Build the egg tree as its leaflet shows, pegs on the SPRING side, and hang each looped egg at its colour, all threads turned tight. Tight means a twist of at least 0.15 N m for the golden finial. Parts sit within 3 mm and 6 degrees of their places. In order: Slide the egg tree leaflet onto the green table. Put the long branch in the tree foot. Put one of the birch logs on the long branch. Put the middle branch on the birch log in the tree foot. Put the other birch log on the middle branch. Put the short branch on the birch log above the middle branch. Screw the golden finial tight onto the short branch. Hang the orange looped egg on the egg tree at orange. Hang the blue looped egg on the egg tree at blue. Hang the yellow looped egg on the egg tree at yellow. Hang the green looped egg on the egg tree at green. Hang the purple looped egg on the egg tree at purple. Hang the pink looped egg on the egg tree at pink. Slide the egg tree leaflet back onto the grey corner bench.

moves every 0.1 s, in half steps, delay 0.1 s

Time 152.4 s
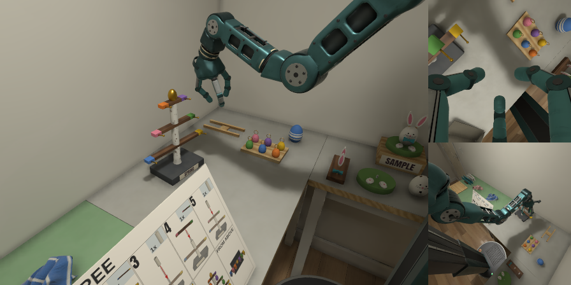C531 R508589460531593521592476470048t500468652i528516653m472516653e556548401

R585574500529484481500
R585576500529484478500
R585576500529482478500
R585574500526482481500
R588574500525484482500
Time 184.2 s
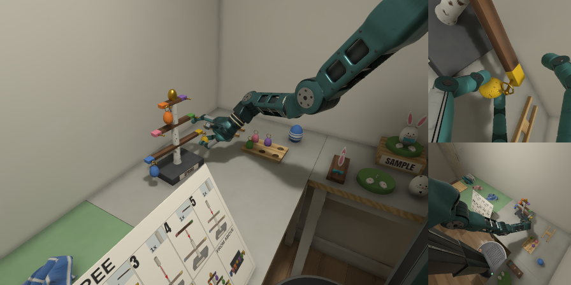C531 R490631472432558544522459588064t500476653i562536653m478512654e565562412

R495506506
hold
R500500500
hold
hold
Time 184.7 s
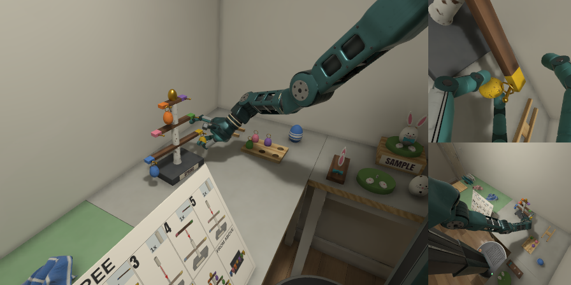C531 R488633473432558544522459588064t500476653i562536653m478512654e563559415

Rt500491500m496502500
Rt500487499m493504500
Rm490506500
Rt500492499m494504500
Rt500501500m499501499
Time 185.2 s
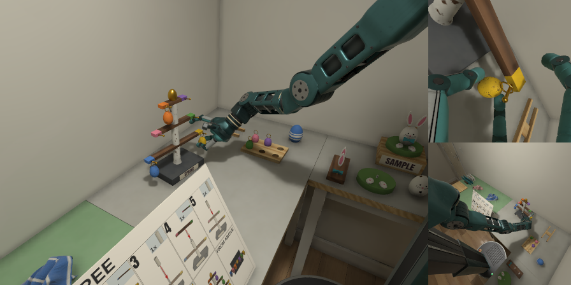C531 R488633473432558544522459588077t500464652i562536653m472516654e563559415

Rt500504500m502499499
Rt500505501
Rm502499500
hold
Rt500501500
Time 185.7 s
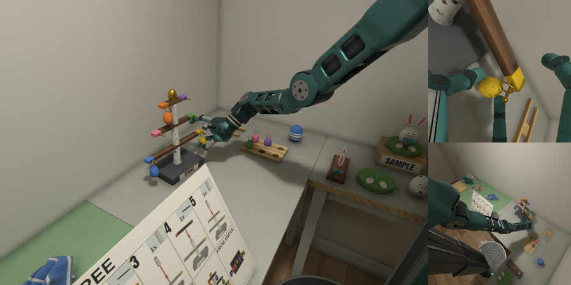C531 R488633473432558544522459588073t500468653i562536653m473516653e563559415

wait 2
R514496491
R529492481
R543490472
R549486472500502500500
R563490480500518500500
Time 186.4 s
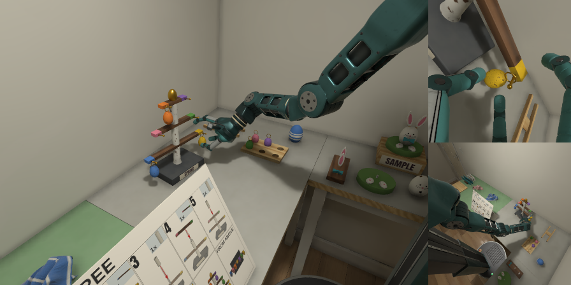C531 R494631470432558544522459588073t500469653i562536653m473516653e569565408

R576494492497536500500
R584498504497554500500
R587500516499566499500
R591504520500570494500
R594504520503568491500
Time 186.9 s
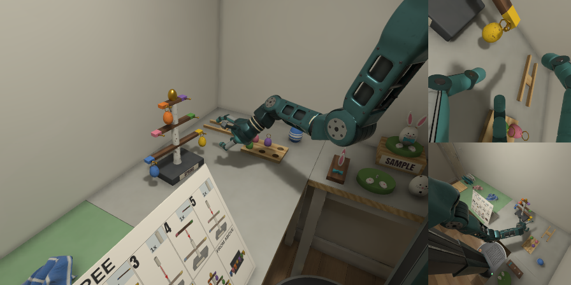C531 R517630470457560567557460572073t500469652i562536653m473515653e583575386

R591502514501566496500
R581504513499560504500
R554514518499542504500
R526520522499520501500
R506514517500508500500
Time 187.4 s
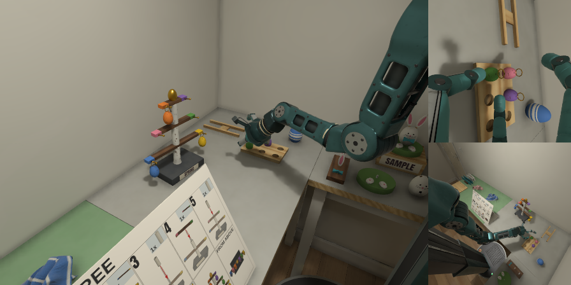C531 R537631474493561579583460538073t500469652i562536653m473515653e587576379

R500506506500502500500
R499502499
hold
hold
hold
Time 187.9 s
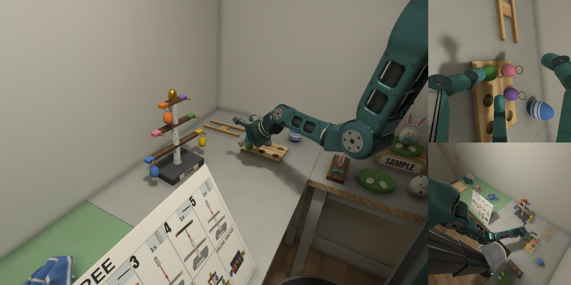C531 R538633476496561579585460536073t500469652i562536653m473515653e586576381

R498514514
R497528527
R497532533
R498532531
R499528527
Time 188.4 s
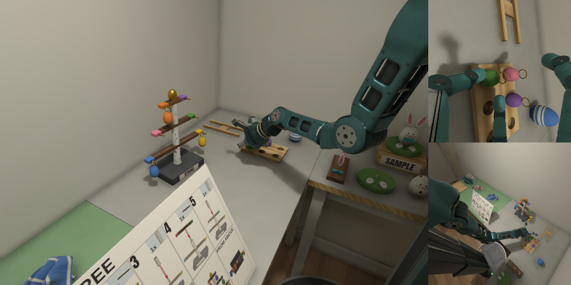C531 R538639482496561579584460536073t500469652i562536653m473515653e583574388

R499524521
R500514511
hold
R500500500
hold
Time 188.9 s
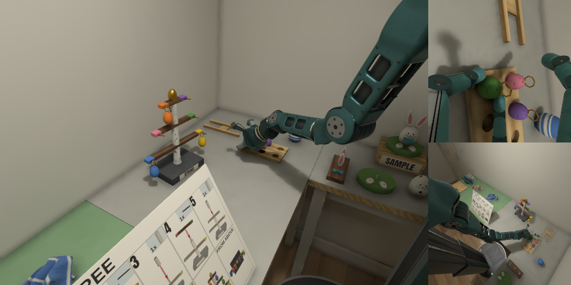C531 R537643486496561579584460536073t500469652i562536653m473515653e581573392

Rt500508500m506496500
hold
hold
hold
Rt500503499m505497498
Rt500505499m507496498
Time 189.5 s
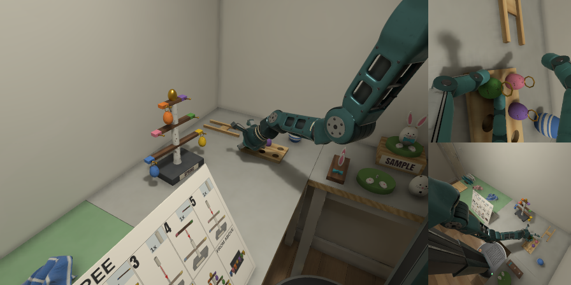C531 R537643486496561579584460536065t500475653i562536653m477513653e581573392

Rt500506498m509495496
Rt500506498m510494496
Rt500507497m510494495
Rm511494495
hold
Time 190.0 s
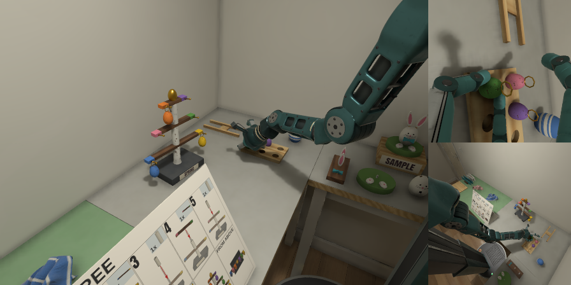C531 R537643486496561579584460536064t500476653i562536653m479512653e581573392

hold
R500488500
R500478500
R500474500
R501476499
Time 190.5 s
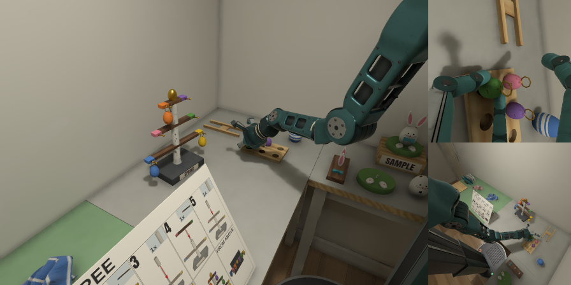C531 R537641486496561579584460536064t500476653i562536653m479512652e582574391

hold
R500494500
hold
R500500500
R499500499500498500500
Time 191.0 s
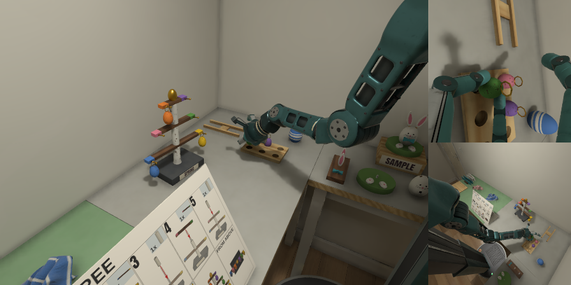C531 R537637485496561579585460536064t500476653i562536653m479512652e582574390

R488490492497486500500
R475476482497470500500
R458460472497452500500
R444450464497440503500
R434444463497434503500
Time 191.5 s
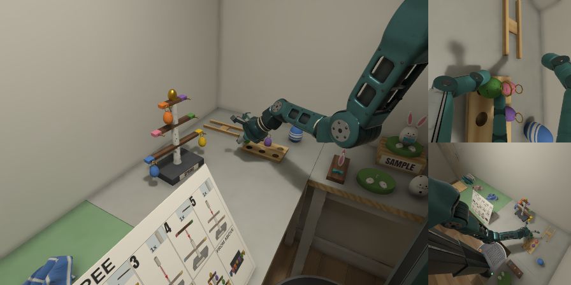C531 R530631480475563574572461558064t500476653i562536653m479512652e583574389

R425444463499430501500
R420448463500428500500
R417452463499428499500
R419454460499430499500
R424454456500430500500
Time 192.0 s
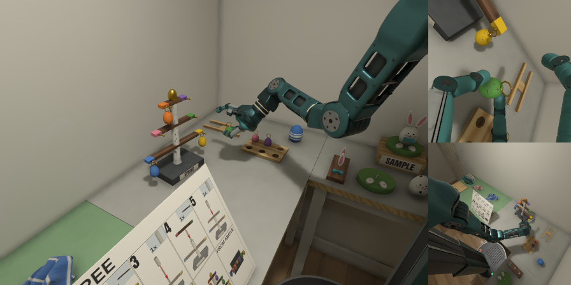C531 R509618469436564543523462590064t500476653i562536653m479512652e577570402

R429456453502432504500
R436460457500438506500
R447474475499456504500
R459488491499474501500
R479496499499488501500
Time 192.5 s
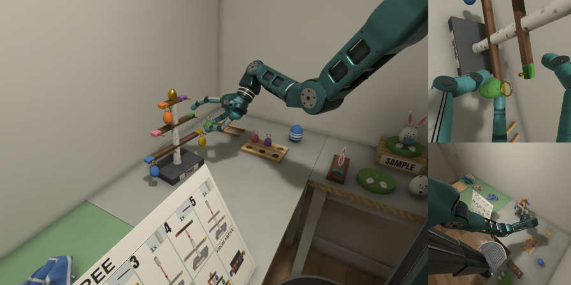C531 R492608458421561506477462589064t500476653i562536653m479512652e566561415

hold
hold
R500500500
hold
R493504504
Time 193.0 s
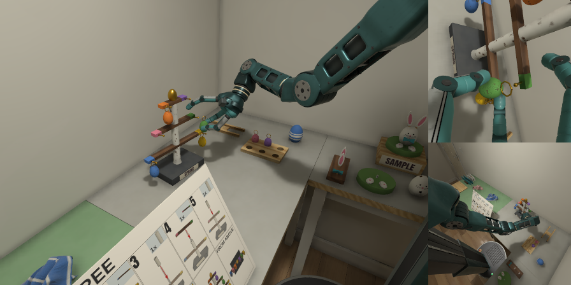C531 R490608458421561503474462589064t500476653i562536653m479512652e565560416

R483508515
R478508521
R475506521
R478506518
R481506515
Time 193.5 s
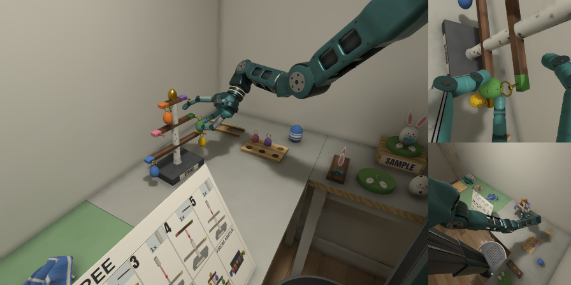C531 R485610462420561503474462589064t500476653i562536653m479512652e560553422

R485508513
R488508510
R492506506
hold
R499500501
